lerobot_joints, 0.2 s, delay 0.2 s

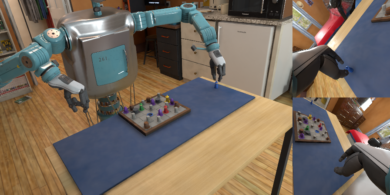R joints 64 69 -38 112 85 -72 -3, 511 -311 947, 0 0 -100, 79 62 0, 12, tips 15 28 124, 15 67 126, 7 43 74. L joints 110 74 -112 103 74 -40 23, 553 380 846, 0 1 -100, -97 24 0, 14, tips 15 -27 124, 15 -67 126, 6 -44 74. Torso joints 214. Base. Camera 1234 -482 1341, -74 47 -48, 58 81 -11
{"right_j1.pos": 64.2, "right_j2.pos": 69.3, "right_j3.pos": -37.7, "right_j4.pos": 111.7, "right_j5.pos": 85.4, "right_j6.pos": -72.4, "right_j7.pos": -2.8, "right_grip.pos": 13, "right_thumb_x.pos": 15.1, "right_thumb_y.pos": 27.6, "right_thumb_z.pos": 124.2, "right_index_x.pos": 15.2, "right_index_y.pos": 66.7, "right_index_z.pos": 125.6, "right_middle_x.pos": 6.7, "right_middle_y.pos": 43.3, "right_middle_z.pos": 73.7, "left_j1.pos": 109.5, "left_j2.pos": 73.9, "left_j3.pos": -112.0, "left_j4.pos": 102.9, "left_j5.pos": 74.3, "left_j6.pos": -39.8, "left_j7.pos": 22.7, "left_grip.pos": 14, "left_thumb_x.pos": 15.0, "left_thumb_y.pos": -26.6, "left_thumb_z.pos": 124.2, "left_index_x.pos": 15.3, "left_index_y.pos": -67.0, "left_index_z.pos": 125.7, "left_middle_x.pos": 6.1, "left_middle_y.pos": -43.7, "left_middle_z.pos": 74.3, "t1.pos": 213.7, "forward.pos": 0.0, "left.pos": 0.0, "turn_left.pos": 0.0}

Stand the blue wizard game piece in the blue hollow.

{"right_j1.pos": 64.2, "right_j2.pos": 69.3, "right_j3.pos": -37.7, "right_j4.pos": 111.7, "right_j5.pos": 85.4, "right_j6.pos": -72.4, "right_j7.pos": -2.8, "right_grip.pos": 13, "right_thumb_x.pos": 15.0, "right_thumb_y.pos": 27.7, "right_thumb_z.pos": 124.2, "right_index_x.pos": 14.8, "right_index_y.pos": 66.8, "right_index_z.pos": 125.4, "right_middle_x.pos": 6.6, "right_middle_y.pos": 43.4, "right_middle_z.pos": 73.8, "left_j1.pos": 105.8, "left_j2.pos": 72.7, "left_j3.pos": -112.7, "left_j4.pos": 101.5, "left_j5.pos": 71.2, "left_j6.pos": -35.9, "left_j7.pos": 24.8, "left_grip.pos": 14, "left_thumb_x.pos": 15.3, "left_thumb_y.pos": -27.3, "left_thumb_z.pos": 124.2, "left_index_x.pos": 15.2, "left_index_y.pos": -67.2, "left_index_z.pos": 125.7, "left_middle_x.pos": 6.5, "left_middle_y.pos": -43.8, "left_middle_z.pos": 74.6, "t1.pos": 213.6, "forward.pos": 0.0, "left.pos": 0.0, "turn_left.pos": 0.0}
